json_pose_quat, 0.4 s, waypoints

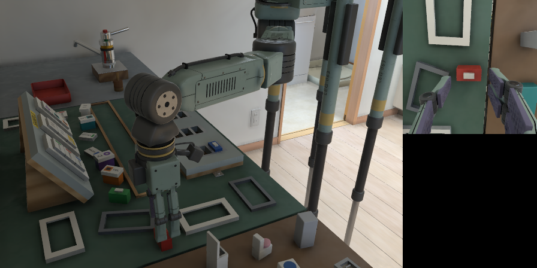R 770 433 62, 0 0 -100, 0 100 0, 56. Base. Camera 947 974 540, -38 -80 -47, -90 43 0
{"arm": {"position": [0.770, 0.433, 0.062], "rotation": [0.002, 0.002, -1.000, 0.002], "gripper": 0.056}, "base": [0.000, 0.000, 0.000]}

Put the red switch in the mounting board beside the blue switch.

{"arm": {"position": [0.771, 0.432, 0.046], "rotation": [0.001, -0.002, -1.000, 0.001]}}
